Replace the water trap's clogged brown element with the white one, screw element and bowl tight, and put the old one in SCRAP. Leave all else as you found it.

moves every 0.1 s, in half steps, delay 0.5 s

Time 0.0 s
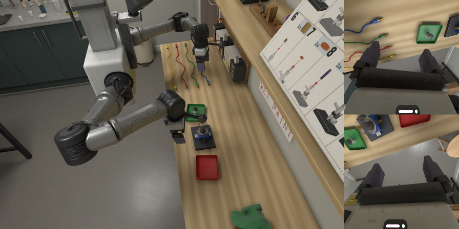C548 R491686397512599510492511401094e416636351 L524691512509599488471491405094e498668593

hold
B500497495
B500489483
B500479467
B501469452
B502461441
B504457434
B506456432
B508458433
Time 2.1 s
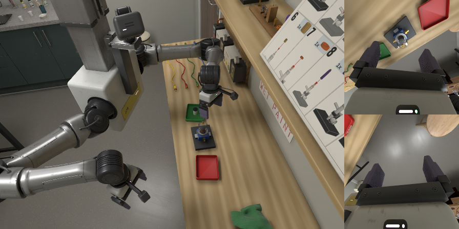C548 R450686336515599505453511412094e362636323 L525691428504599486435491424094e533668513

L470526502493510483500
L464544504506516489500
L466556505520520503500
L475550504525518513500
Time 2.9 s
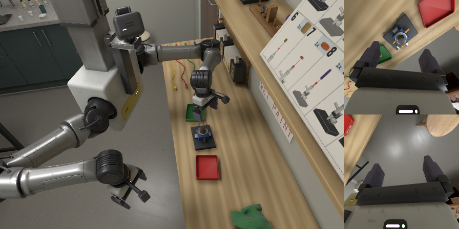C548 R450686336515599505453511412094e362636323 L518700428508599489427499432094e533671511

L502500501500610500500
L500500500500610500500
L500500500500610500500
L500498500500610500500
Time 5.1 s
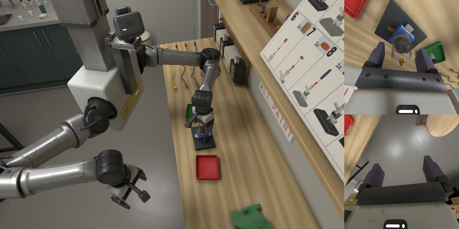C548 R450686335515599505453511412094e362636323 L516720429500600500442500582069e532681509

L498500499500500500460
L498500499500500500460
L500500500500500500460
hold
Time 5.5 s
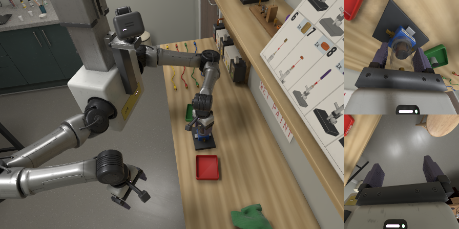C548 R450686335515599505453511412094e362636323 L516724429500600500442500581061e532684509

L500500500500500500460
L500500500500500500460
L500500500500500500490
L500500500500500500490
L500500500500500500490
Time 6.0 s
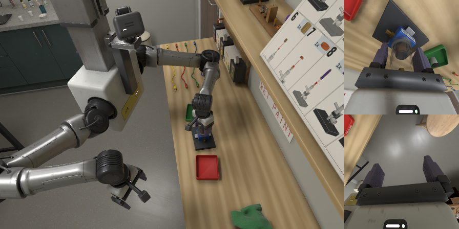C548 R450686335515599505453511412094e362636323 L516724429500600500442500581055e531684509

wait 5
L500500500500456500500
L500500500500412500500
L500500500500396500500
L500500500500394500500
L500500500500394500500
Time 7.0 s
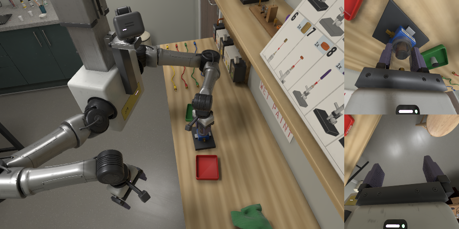C548 R450686335515599505453511412094e362636323 L516724429500600500442500581044e531684509

L500500500500394500500
L500500500500394500500
L500500500500396500500
L500500500500396500500e499504497
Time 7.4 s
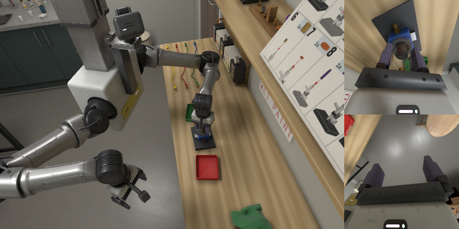C548 R450686335515599505453511412094e362636323 L516724429500600500406500534044e531686509

L500500500500396500500e504484501
L500500500500396500500
L500500500500394500500
L500500500500394500500
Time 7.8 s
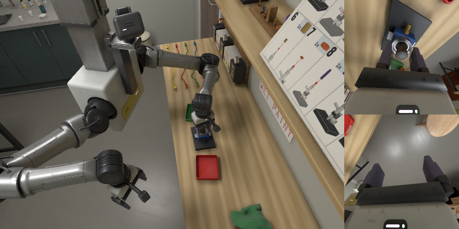C548 R450686335515599505453511412094e362636323 L516724429500600500414500448044e530690509

L500500500500396500500
L500500500500396500500e504484501
L502500501500394500500
L502500501500396500500e500496500
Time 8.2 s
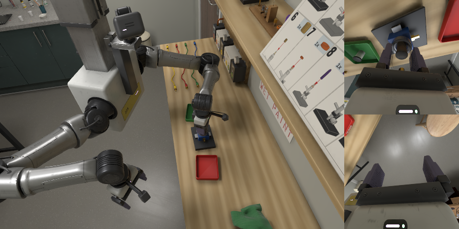C548 R450686335515599505453511412094e362636323 L516724429500600500467500406044e531688509

L502500501500402500500
L502500501500438500500
L502500501500478500500
hold
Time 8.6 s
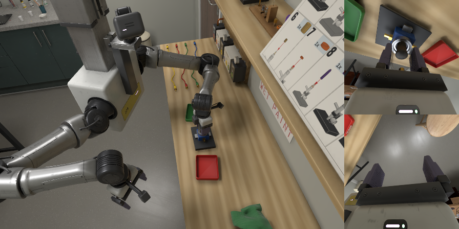C548 R450686335515599505453511412094e362636323 L516724429500600500552500415044e531689509

hold
L502500501500500500510
L502500501500500500507
hold
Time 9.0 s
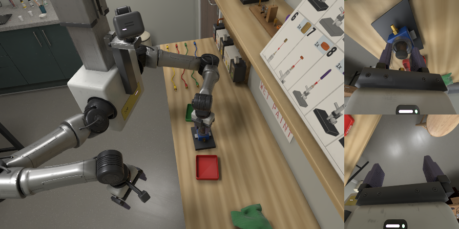C548 R450686335515599505453511412094e362636323 L516724429500600500585500447044e530690509

hold
hold
L498500499
L498500499500526500500
L500500500500568500500
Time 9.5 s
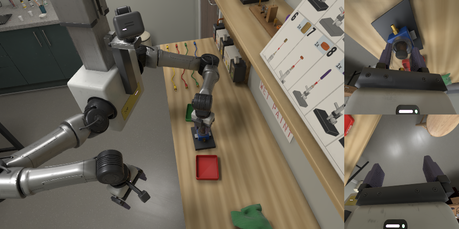C548 R450686335515599505453511412094e362636323 L516724429500600500585500448048e530690509

L500500500500598500500
L500500500500608500500
L500500500500610500500
L500498500500608500500
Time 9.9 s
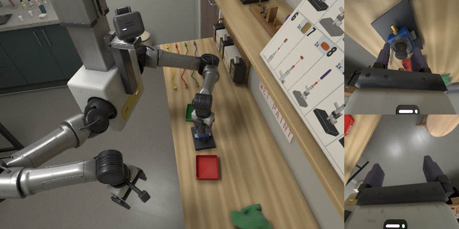C548 R450686335515599505453511412094e362636323 L516724429500600500581500441051e530689509

L500500500500608500500
L500500500500610500500
L500500500500610500500
L500500500500608500500
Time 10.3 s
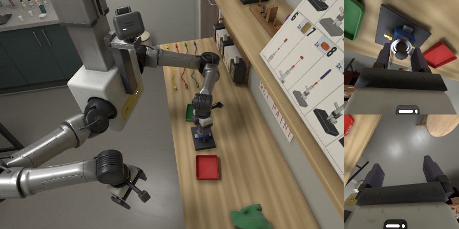C548 R450686335515599505453511412094e362636323 L516724429500600500527500404051e531687509

L500500500500608500500
L500498500500610500500
L500500500500610500500
L500500500499608502500
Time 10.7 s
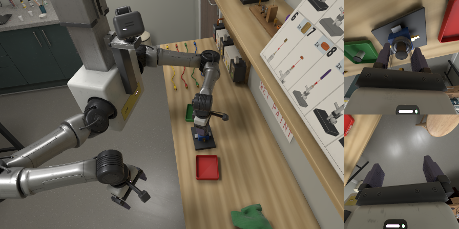C548 R450686335515599505453511412094e362636323 L516724429500600500440500420051e532684509

L499500502499608502500
L500500500498610499500
L500500500498610499500
L500500500500608500500
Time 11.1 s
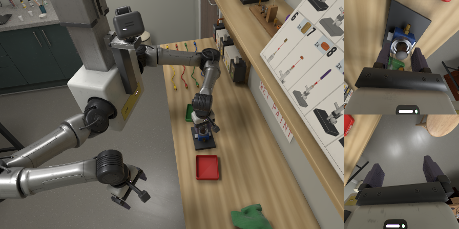C548 R450686335515599505453511412094e362636323 L516724429500600500402500479051e532682509

L500500500500608500500
L500500500500610500500
L500500500500610500500
L500500500500608500500
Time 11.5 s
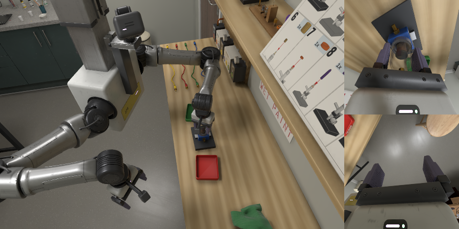C548 R450686335515599505453511412094e362636323 L516724429500600499418500557051e532680509

L500500500500608500500
L500500500500610500500
L500500500500608500500
L500500500500608500500
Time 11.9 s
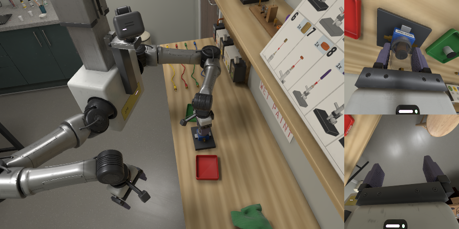C548 R450686335515599505453511412094e362636323 L516724429500600500496500600051e532678509

L500500500500610500500
L500500500500608500500e501488498
L500500500500584500500
L500498500500542500500
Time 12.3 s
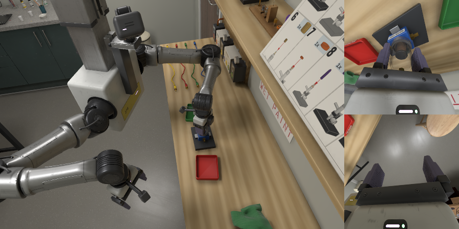C548 R450686335515599505453511412094e362636323 L516724429500600500570500572051e532676509

hold
L500500500
L500500500500498500460
L500500500500498500460
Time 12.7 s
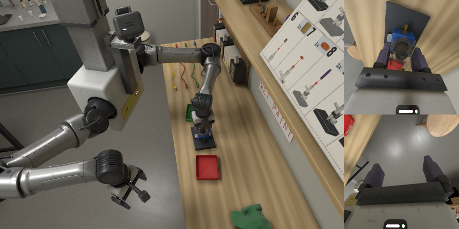C548 R450686335515599505453511412094e362635323 L516724429500600500599500510051e533675509

L500500500500500500460
hold
L500500500500500500460
L500500500500500500490
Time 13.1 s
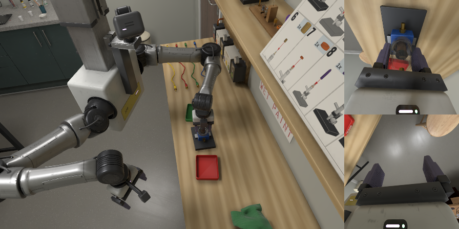C548 R450686335515599505453511412094e362635323 L516724429500600500600500500051e533674509

L500500500500476500490
L500500500500432500490
L500500500500402500500
L500500500500392500500
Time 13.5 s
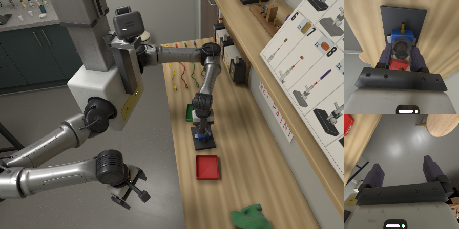C548 R450686335515599505453511412094e362635323 L516724429500600500600500500044e533674509

L500500500500390500500
L500500500500390500500
L500500500500392500500
L500500500500392500500e500502500
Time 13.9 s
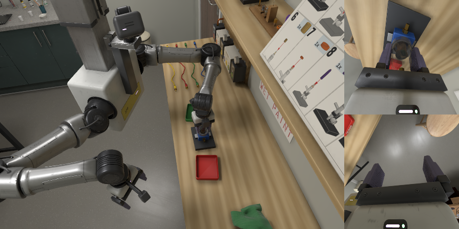C548 R450686335515599505453511412094e362635323 L516724429500600500591500542044e533675509

L500500500500390500500
L502498501500390500500
L502498501502390501500
L502498501502390501500
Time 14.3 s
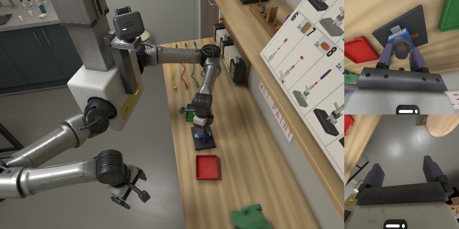C548 R450686335515599505453511412094e362635323 L516724429500600500541500591044e532677509

L500498500500392500500
L500498500500392500500
L500498500502390501500
L499498502499390502500
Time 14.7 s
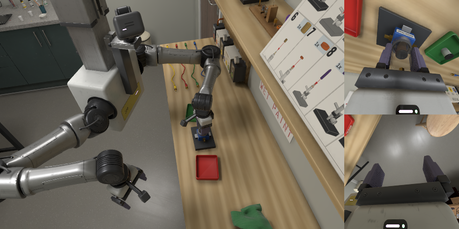C548 R450686335515599505453511412094e362636323 L516724429500600500452500588044e532678509

L499498502499390502500e499504502
L499498502499392502500
L499498502499392502500
L500498500499390502500
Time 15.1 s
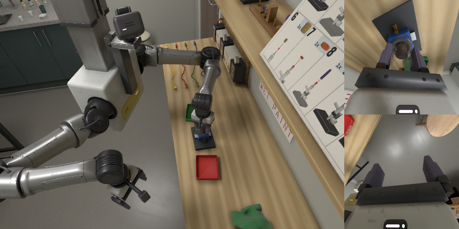C548 R450686335515599505453511412094e362636323 L516724429500600500406500535044e532680509

L500498500499390502500
L500498500499390502500
L500496500499390502500
L500496500499390502500
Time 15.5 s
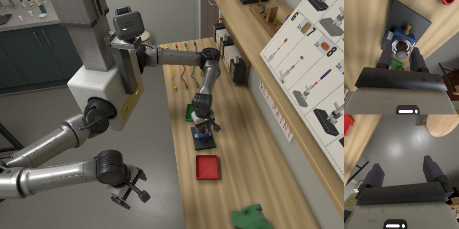C548 R450686335515599504453511412094e362635323 L516724429501600500416500446044e532682509

L500496500499392502500
L500496500500392500500
L500496500500390500500e499506502
L500496500500390500500
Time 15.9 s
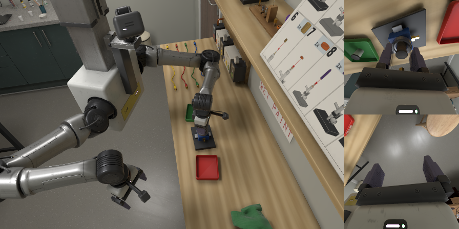C548 R450686335515599505453511412094e362635323 L516724429500600500472500404044e531684509

L500496500500416500500
L500496500500458500500
hold
hold
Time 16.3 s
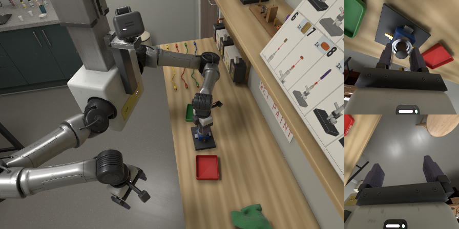C548 R450686335515599505453511412094e362636323 L516724429500600500560500420044e531687509

L500500500
hold
hold
hold
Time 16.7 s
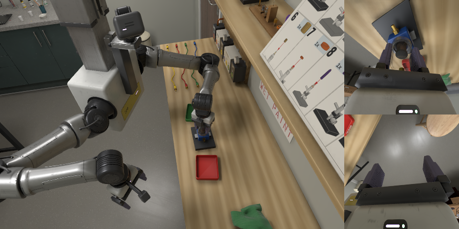C548 R450686335515599505453511412094e362636323 L516724429500600500586500449044e531689509

L500500500500500500510
L500500500500500500507
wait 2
L500500500500502500500
L500500500500536500500
L500498500498580499500
L499498502498604499500
L499498502500610500500
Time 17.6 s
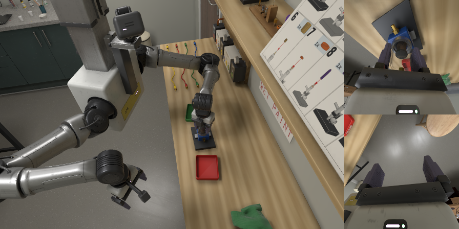C548 R450686335515599505453511412094e362636323 L516724429500600500586500448054e531688509

L500500500500610500500
L501500498500610500500
L500500500500608500500
L500500500500608500500
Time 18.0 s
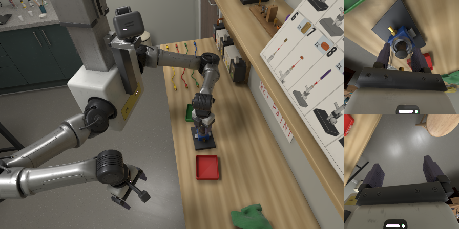C548 R450686335515599505453511412094e362636323 L516724429500600500568500426051e531687509

L500500500500610500500
L500500500500610500500
L500500500500610500500
L500500500500608500500
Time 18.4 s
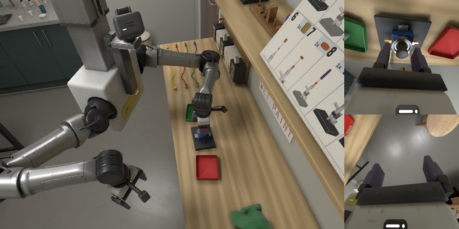C548 R450686335515599505453511412094e362636323 L516723429500600500492500400051e531685509

L500500500500608500500
L500500500500610500500
L500500500499610502500
L500500500499608502500
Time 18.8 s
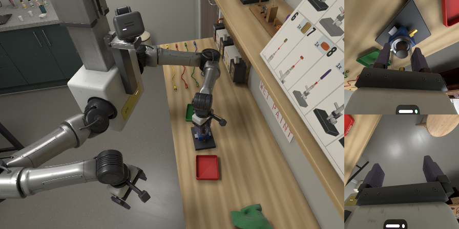C548 R450686335515599505453511412094e362636323 L516724429500600500416500446051e532682509

L500500500498608499500
L500500500498610499500
L500500500500610500500
L500500500500608500500
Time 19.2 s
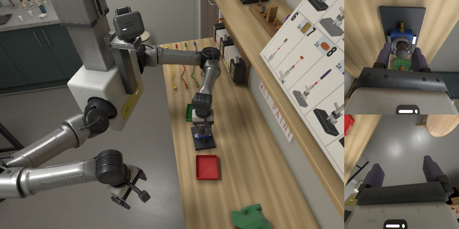C548 R450686335515599505453511412094e362636323 L516724429500600500403500526051e532680509

L500500500500608500500
L500500500500610500500e502484501
L500500500500610500500
L500500500500610500500
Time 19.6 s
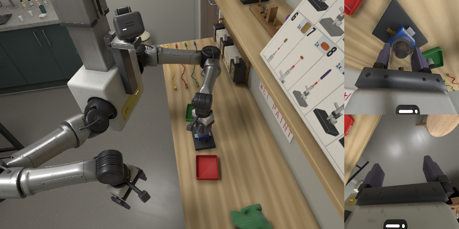C548 R450686335515599505453511412094e362636323 L516724429500600500453500588051e532678509

L500500500500608500500
L500500500500608500500
L500500500500610500500
L500500500500608500500
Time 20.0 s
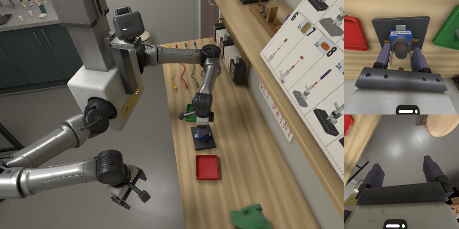C548 R450686335515599505453511412094e362636323 L516724429500600500532500595051e533676509

L500502500500572500500
L500502500500528500500
L500500500
L500500500500500500460
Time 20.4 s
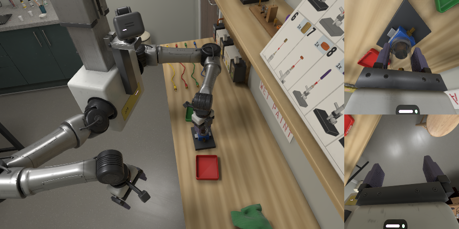C548 R450686335515599505453511412094e362636323 L516724429500600500591500542051e533675509

L500500500500500500460
L500500500500500500460
hold
L500500500500500500460
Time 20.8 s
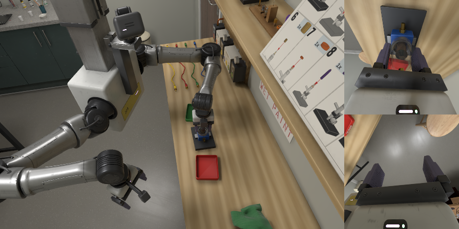C548 R450686335515599505453511412094e362636323 L516724429500600500600500500051e533674509

L500500500500500500490
L500500500500496500490
L500500500500462500490
L500500500500420500500
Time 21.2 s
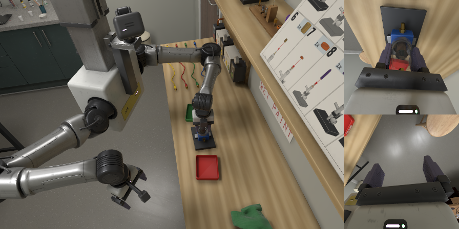C548 R450686335515599505453511412094e362636323 L516724429500600500600500499045e533674509

L500498500500398500500
L500498500500392500500
L502498501500390500500
L502498501500390500500e500498500
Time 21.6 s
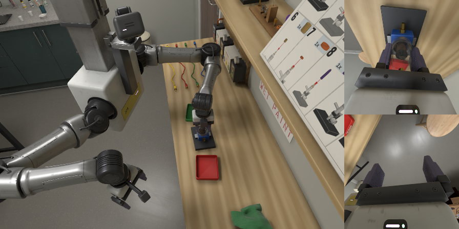C548 R450686335515599505453511412094e362636323 L516724429500600500599500511044e533675509

L502498501500390500500
L502498501500390500500
L502498501500390500500
L502498501500392500500
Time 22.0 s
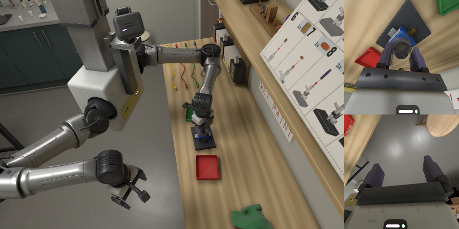C548 R450686335515599505453511412094e362636323 L516724429500600500562500578044e532676509

L501498503500392500500
L501498503500390500500
L501498503502390501500
L501498503502390501500
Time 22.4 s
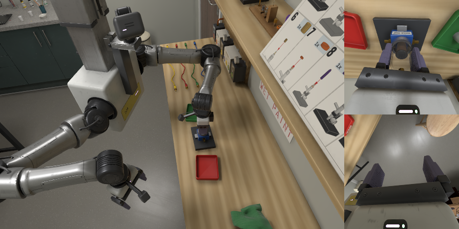C548 R450686335515599505453511412094e362636323 L516724429500600500485500599044e532677509

L501498503500390500500
L501498503500392500500
L501496503499392502500
L499496502499390502500
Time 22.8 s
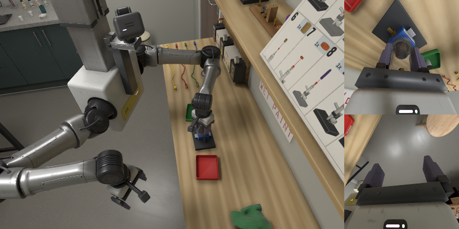C548 R450686335515599504453511412094e362636323 L516724429500600500418500557044e532679509

L499496502499390502500
L499496502499390502500
L499496502499390502500e499502502
L499496502499392502500
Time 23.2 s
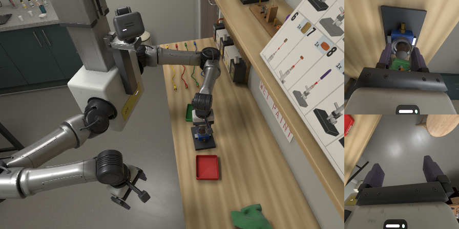C548 R450686335515599504453511412094e362636323 L516724429500600500401500489044e532681509

L499496502499392502500
L499496502499390502500
L499496502500390500500
L497496501500392500500
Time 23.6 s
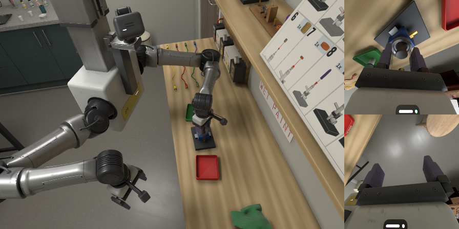C548 R450686335515599504453511412094e362636323 L516724429500600500450500414044e532683509

L499496502500390500500
L500496500500394500500
L500496500500428500500
L500496500500470500500
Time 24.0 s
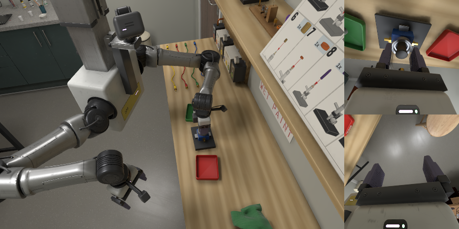C548 R450686335515599505453511412094e362636323 L516724429500600500519500402044e531684509

hold
hold
L500496500500500500510
L500496500500500500507
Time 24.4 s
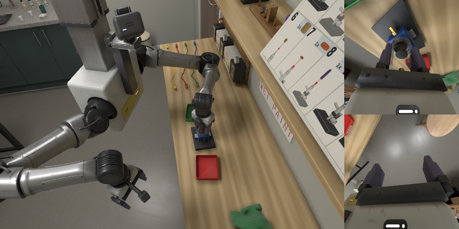C548 R450686335515599505453511412094e362636323 L516723429500600500584500446044e531688509

hold
hold
L500500500500504500500
L500500500500538500500
L500500500500580500500
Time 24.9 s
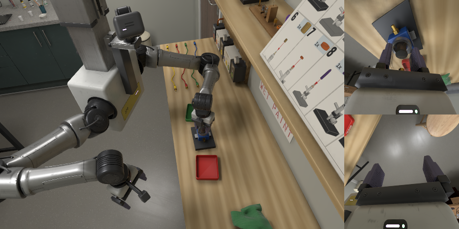C548 R450686335515599505453511412094e362636323 L516723429500600500586500448044e531688509

L500500500500602500500
L500502500500608500500
L499500502500610500500
L499500502500610500500
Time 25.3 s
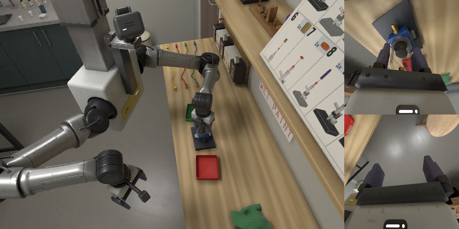C548 R450686335515599505453511412094e362636323 L516723429500600500583500444051e531688509

L500500500499608502500
L501500498499608502500
L500500500500610500500
L500500500500610500500
